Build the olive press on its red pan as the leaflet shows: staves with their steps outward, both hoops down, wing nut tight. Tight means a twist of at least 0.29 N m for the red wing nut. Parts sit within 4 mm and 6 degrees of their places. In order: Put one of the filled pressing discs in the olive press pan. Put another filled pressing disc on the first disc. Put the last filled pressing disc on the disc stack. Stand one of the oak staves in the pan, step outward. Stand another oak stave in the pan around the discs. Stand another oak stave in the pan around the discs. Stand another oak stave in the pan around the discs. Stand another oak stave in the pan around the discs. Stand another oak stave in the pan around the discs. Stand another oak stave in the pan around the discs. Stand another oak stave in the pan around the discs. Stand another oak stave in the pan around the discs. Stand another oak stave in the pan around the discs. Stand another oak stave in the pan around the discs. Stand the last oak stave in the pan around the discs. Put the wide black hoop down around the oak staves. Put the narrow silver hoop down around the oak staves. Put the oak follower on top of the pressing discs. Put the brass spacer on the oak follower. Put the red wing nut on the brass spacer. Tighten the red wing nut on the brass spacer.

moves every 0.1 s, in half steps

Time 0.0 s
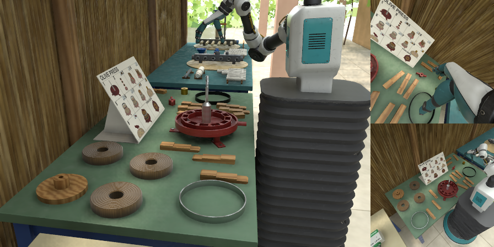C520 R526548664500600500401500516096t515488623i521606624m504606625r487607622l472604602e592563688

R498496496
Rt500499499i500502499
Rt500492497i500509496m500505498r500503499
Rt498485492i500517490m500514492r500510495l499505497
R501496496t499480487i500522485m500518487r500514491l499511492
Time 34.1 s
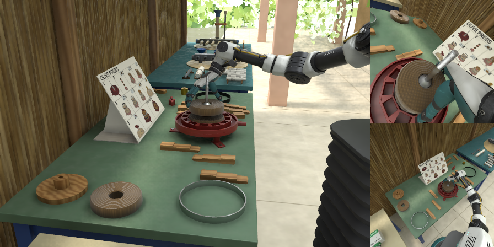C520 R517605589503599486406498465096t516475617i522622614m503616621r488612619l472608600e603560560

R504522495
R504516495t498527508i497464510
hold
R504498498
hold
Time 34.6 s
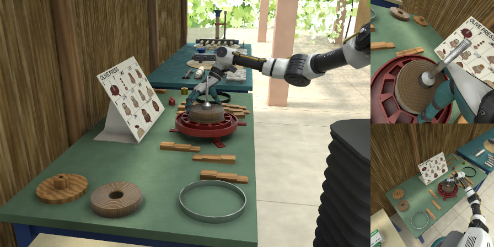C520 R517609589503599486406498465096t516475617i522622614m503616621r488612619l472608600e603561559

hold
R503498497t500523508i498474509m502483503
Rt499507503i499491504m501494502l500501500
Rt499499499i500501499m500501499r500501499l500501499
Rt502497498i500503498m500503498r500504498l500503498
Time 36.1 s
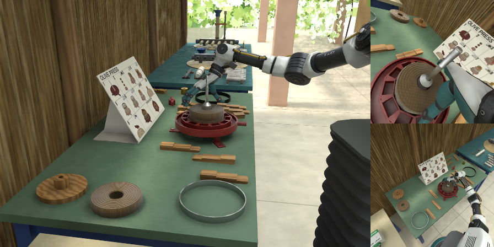C520 R517604589503599486406498465096t515463606i521630606m504631608r487631604l470624585e603560560

R502400494
R496380486501502498500
R488374477501504498500
R482380469503504497500
R480396465501506496500
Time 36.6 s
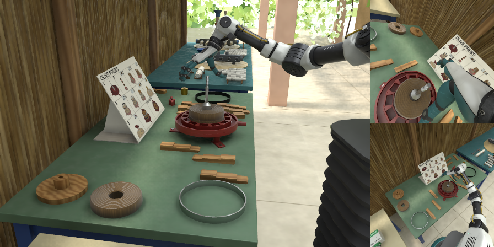C520 R514575584504599488406500467096t515463606i521630606m504631608r487631604l470624585e601552562

R475424458501506496500
R472454453503508497500
R465486439504510498500
R457504430504514501500
R457520430503514503500
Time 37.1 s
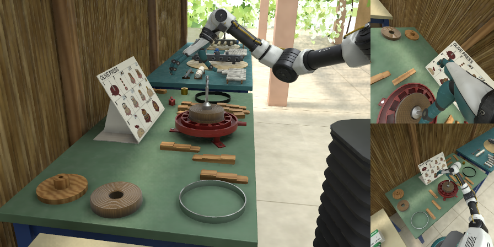C520 R505569571505599490403502476096t515463606i521630606m504631608r487631604l470624584e592556556

R465532439503512503500
R474558453502510501500
R481580461500508503500
R484586469502506504500
R488578471502506504500
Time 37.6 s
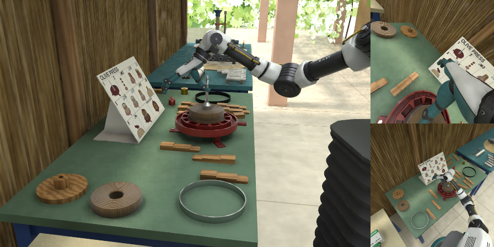C520 R498587560502600491401500484096t515463606i521630606m504631608r487631604l470624584e591568549

R492554478500504503500
R496532486500502503500
R498512493
hold
hold
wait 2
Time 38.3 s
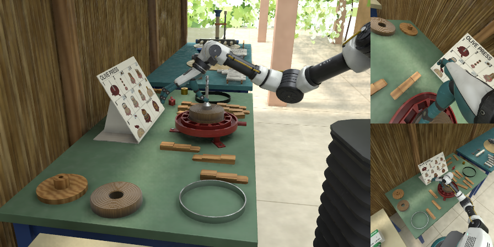C520 R497594558500600491401499485096t515463606i521630606m504631608r487631604l470624584e593573546

B500499504
B502497515
B504493530
B505490545
R500500500 B507487557
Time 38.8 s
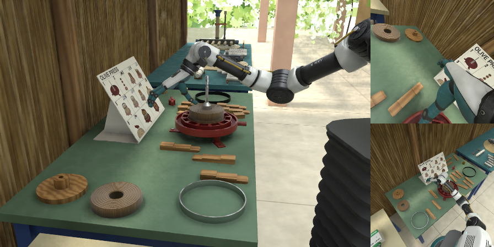C520 R484593545501600491403499475096t515463606i521630606m504631608r487631604l470624584e583572544

B508485565
B508485569
B508485569
B508486564
B507487556
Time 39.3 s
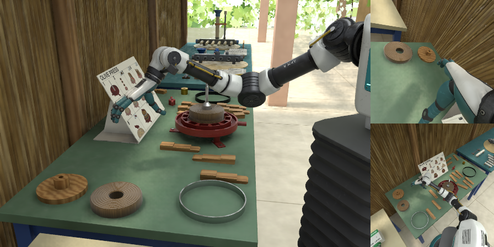C520 R459594511504600491412499452096t515463606i521630606m504631608r487631604l470624584e555573534

B505490544
B504494529
B502497513
hold
hold
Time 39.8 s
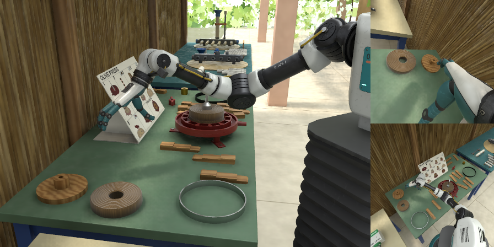C520 R453593500504600492416499446096t515463606i521630606m504631608r487631604l470624584e545573529

hold
hold
hold
hold
hold
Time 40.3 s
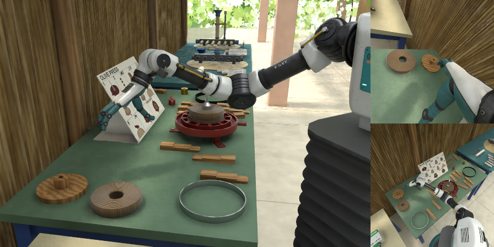C520 R453594500504600492416499446096t515463606i521630606m504631608r487631604l470624584e545573529

R501502483500502500500
R498510465502506501500
R494522438502510501500
R490530419503512500500
R488538399504514501500
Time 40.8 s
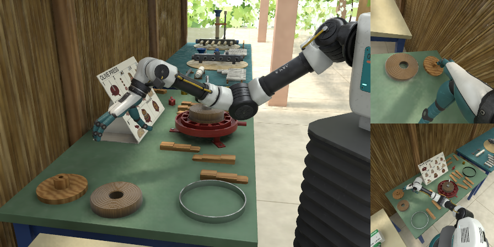C520 R451599487504600492412500452096t515463606i521630606m504631608r487631604l470624584e544578518

R487542390504516501500
R489540394504516501500
R489534407504514501500
R492524428503512503500
R496516452502508501500
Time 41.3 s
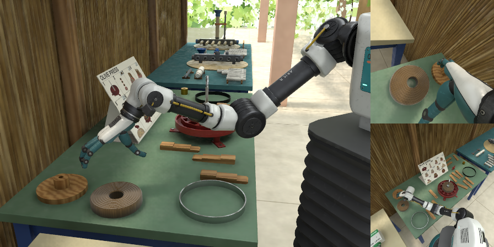C520 R448609464502600495407500463096t515463606i521630606m504631608r487631604l470624584e544583492

R499506473
R502502488
hold
hold
hold
R501512498502502501500
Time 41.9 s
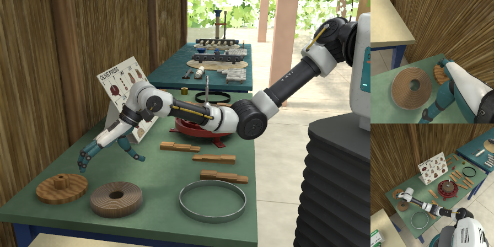C520 R447610462502600495407500464096t515463606i521630606m504631608r487631604l470624584e544583488

R501528498
R503548500
R501556498
R503552497
R504540493
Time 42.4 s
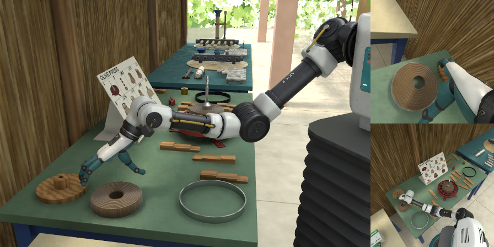C520 R447622462502600496407500464096t515463606i521630606m504631608r487631604l470624584e546585487

R505530491
R508528491
R506522492
R506518492
R504508495
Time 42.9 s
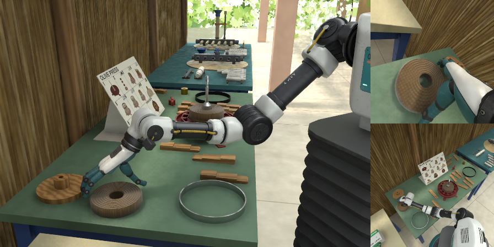C520 R448629460502600496407500465096t515463606i521630606m504631608r487631604l470624584e548586486

R503500497
hold
Rt500504505i500495505m500495505r500495505l502495506
Rt500505505
Ri500495504m500495504r500495504l502495505
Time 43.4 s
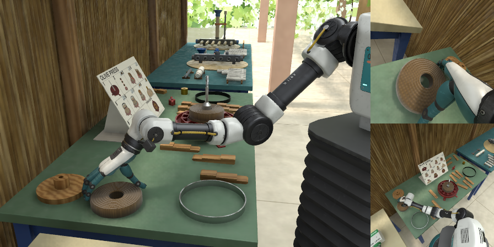C520 R448630460502600496407500465096t515466609i521626610m504627612r487626609l471620590e548586486

Rt500499498i500496503m500494504r500494504l501495505
Ri500499500m500495504r500495504l500496504
Rm500495504r500496504l500496503
Rm500495504r500496503l500495504
Ri500501500m500495504r500495504l500495504
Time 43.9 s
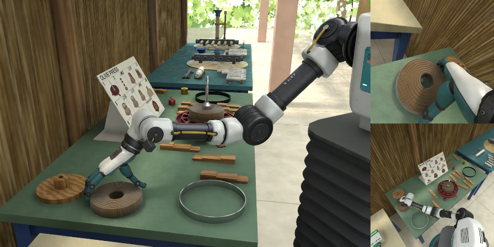C520 R448630460502600496407500465096t515465607i521626610m504619618r488619614l472612596e548586486

Ri500501500m500495504r500494504l500495504
Rm500494504r500495503l500495504
Rt500511507i500493503m500495500r500500499l500503497
Rt501524514i499485507m500491501r500502499
Rt501535516i499480508m500486501
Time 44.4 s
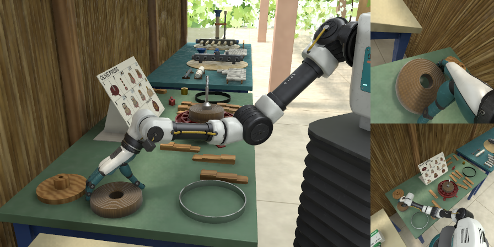C520 R448629460502600496407500465096t515471613i521624611m504616620r488616616l472610598e548586486

Ri499481508m500485502
Rt501534511i499476510m500480504r500496502l499500500
Rt502534511i499474511m500479505r500495503l500499501
Rt501533510
Rt501532510i499474510m501479504
hold
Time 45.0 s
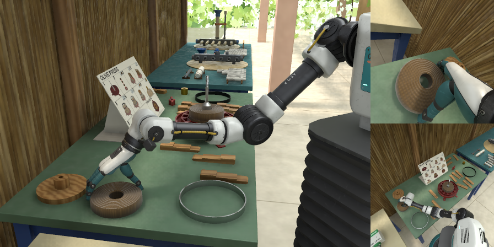C520 R448629460501600495407499464096t515475616i521623613m504615621r488612619l472609599e548586486

hold
R504490498
R504476498498500499500t500530509i499473510m501479504
R501460498494500498500
R502446501490502497500
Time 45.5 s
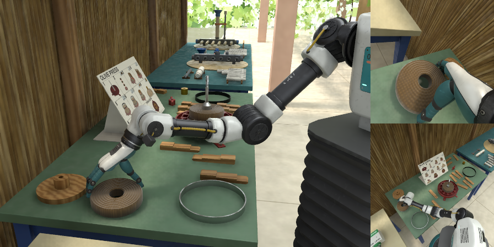C520 R448625460503600493407500464096t516475617i522622613m503614622r488612619l472609599e548586487

R502432510485504496500t497529508m501479503
R505424522485508496500
R507428545490518497500
R510434566494528498500t496527508i498472509m502477503
R513436584497536500500
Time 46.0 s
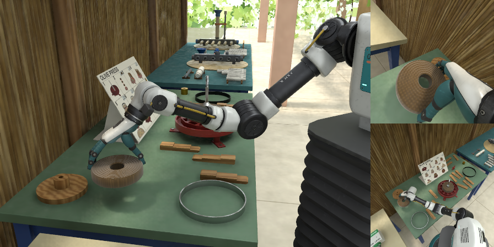C520 R449609470503599484402500479096t516475617i522623613m503615622r488612619l472609599e547585496

R515432591500538500500
R517432595500540500500
R514432592500538500500
R513440581498534499500
R512450567498528499500i498471509m503476503
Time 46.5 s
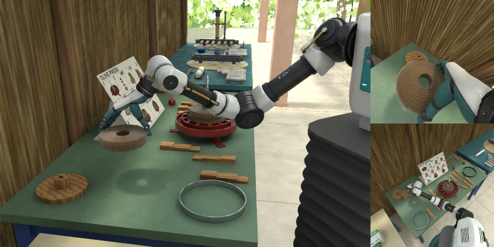C520 R452594492498598483401500511096t515475617i522623613m503615622r488612619l472609599e548584513

R508464546500520500500
R505474528500512500500
R504486511
R503492503
Rt498527508i497471509m502475503
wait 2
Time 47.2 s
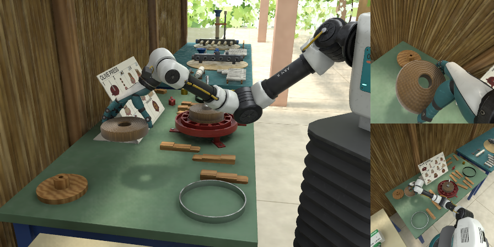C520 R453591498497598483402500519096t515475617i522622613m504614622r488612619l472609599e548582519

Ri497470510m503474504
hold
hold
R501494498
hold
Rt498527508i496469509
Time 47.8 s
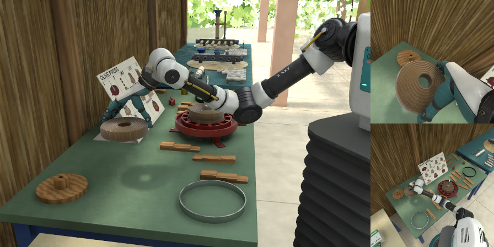C520 R453591498497598483402500519096t516475617i522622614m504614622r488612619l472609599e548582518

hold
hold
B496500498
B486500492
B472501483
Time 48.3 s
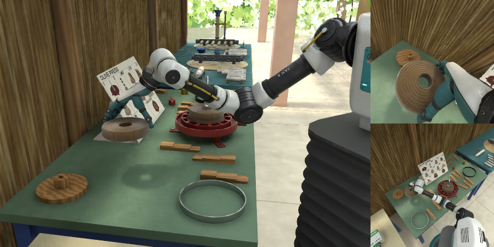C520 R454592500497599483402500520096t516475617i522622614m504614622r488612619l472609599e551582521

B459501474
B449502468
B442502465
Ri497468509m502475503 B440502464
B443502465
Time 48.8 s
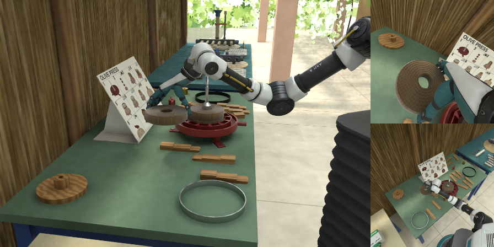C520 R488590532494598483405500531096t516475617i522622614m504614622r488612619l472609599e584582541

B449502468
B460502475
B474501484
B488500492
hold
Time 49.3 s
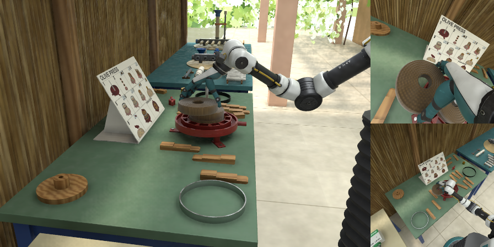C520 R511590550493598484408499539096t516475617i522622614m504614622r488612619l472609599e608582550

hold
hold
hold
Ri497467509m503476503
hold
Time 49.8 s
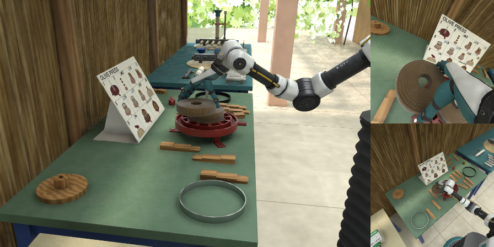C520 R510591550493598484408500539096t516475617i522622614m504614622r488612619l472609599e608582551

hold
hold
hold
hold
R506478505500502500500
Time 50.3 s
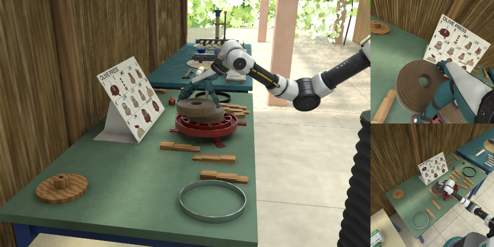C520 R510591550493598484408500539096t516475617i522622614m504614622r488612619l472609599e608582551

R508462515500506500500
R511440525502512501500
R514424533502516501500
R518406541500518500500
R520394545500520500500
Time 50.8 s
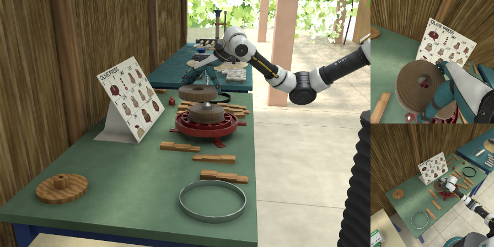C520 R512577557492599486412500548096t516475617i522622614m504614622r488612619l472609599e605575556

R521392549502522501500
R522400552502522501500
R523424556502524501500
R525454560500528500500
R528486570501532498500
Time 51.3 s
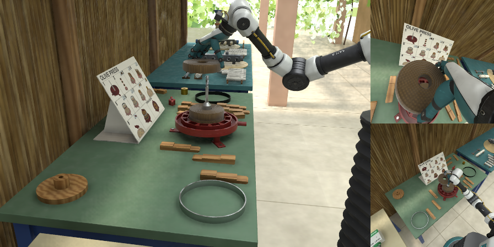C520 R517557571488599488424499565096t516475617i522622614m504614622r488612619l472609599e601565562

R528508573503532500500
R526520566503528500500
R522520552502522501500
R516520531502516501500
R510520513
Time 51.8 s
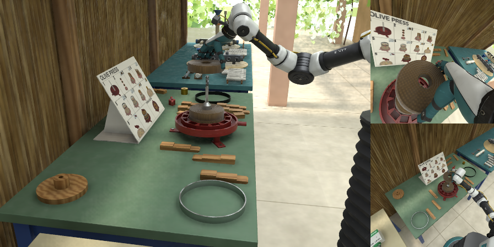C520 R523562587487599493441498581096t516475617i522622614m504614622r488612619l472609599e610562573

R506512502500502500500
hold
R501494498
hold
Rt496528508i497466510
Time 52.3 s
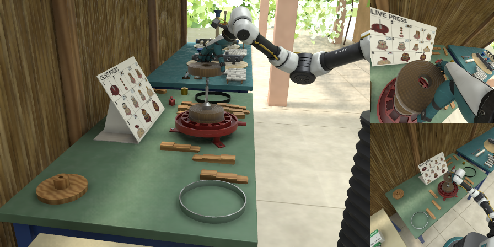C520 R523565587487599493442498581096t516475617i522622614m504614622r488612619l472609599e611563574

hold
hold
R508512494502500501500
R512532492
R511556493
R505568497500502500500
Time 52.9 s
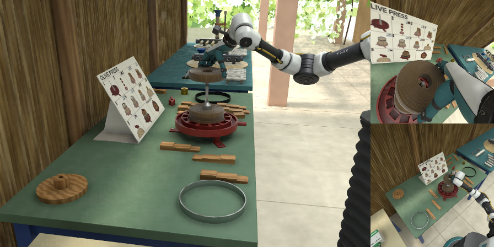C520 R524572586486599494441497581096t516475617i522622614m504614622r488612619l472609599e616564576

R503578497
R503580497
R503572497
R503560500
R503544500
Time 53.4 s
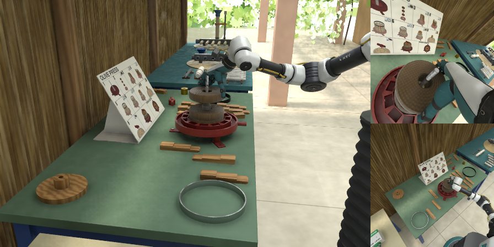C520 R524592586487599494442498582096t516475617i522622614m504614622r488612619l472609599e622572575

R501530498
R503524497
R503524497
R504520498
R503514500
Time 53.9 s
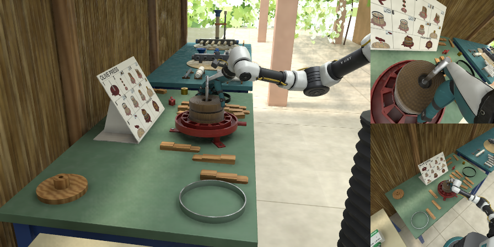C520 R524600586487599494442498582096t516475617i522622614m504614622r488612619l472609599e624575573

R501506498
hold
hold
R503498497t502522508i497475509m502482503
Rt499507503i499492504m501494501
R503498497502500501500t499499499i500501499m500501499r500501499l500501499
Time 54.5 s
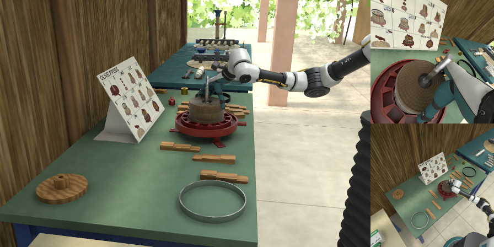C520 R524601586487599493442498581096t516474617i522624613m504615622r488612619l472609599e624576572

Rt500497498i500503498m500503498r500504498l500503497
Rt502495496i500504496m500504497r500506496l500505496
R502496501t499489488i499506493m501516485r500517487l498516485
Rt495491488i499505495m501514486l497514487
Rt497495492i499502498m500509491
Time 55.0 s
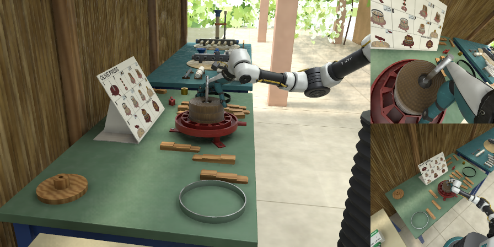C520 R524601586487599494442497581096t513463605i521631606m504631608r488629607l470622587e624576572

Rt500499499r500504496l499504495
Rt503500501i500499501m500499501
R503494497
R503480497
R501462498
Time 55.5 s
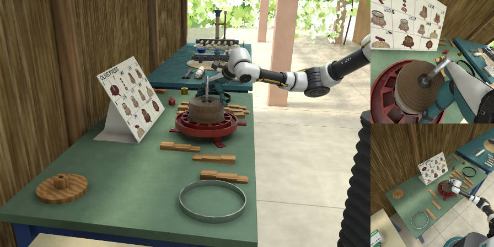C520 R524600586486599494442497582096t515464606i521630607m504631608r487631604l470624585e624576573

R501444498
R501436498
R503444500
R504464498
R503480497
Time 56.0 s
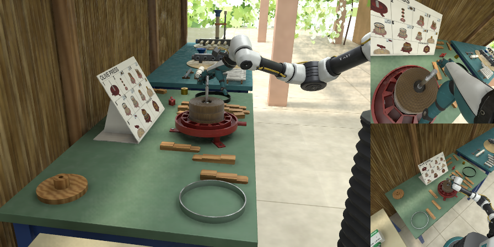C520 R524588586486599494442497582096t515464606i521630607m504631608r487631604l470624585e622570575

hold
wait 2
Rt500501501i500499501m500499501
Rt500505505i498493506m499481507r500491505l500500501
Rt502512511i496485512m500442501r499458511l501480516
Rt499520514i495481513m501423477r501420489l505442518
